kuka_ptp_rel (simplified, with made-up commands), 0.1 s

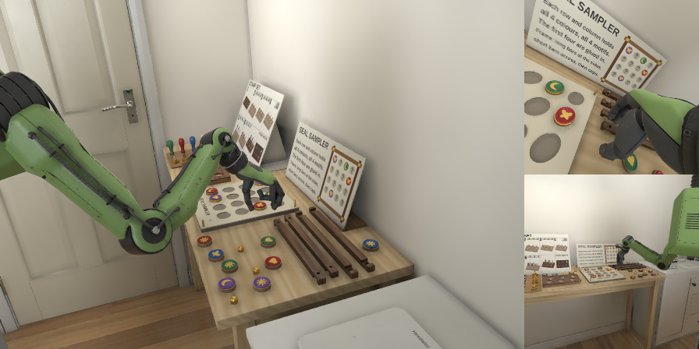R joints 18 26 102 -94 45, 535 -370 67, 0 1 -100, 68 -73 0, 46, tips 15 16 124, 24 77 126, 7 78 126, -10 40 66. Torso joints 688. Base. Camera -230 -954 561, 74 56 -39, 58 -81 -7

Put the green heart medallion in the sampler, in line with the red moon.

PTP_REL {A1 -1.09, A2 1.56, A3 0.89, A4 -1.93, A5 3.92}
GRIP(46.5)
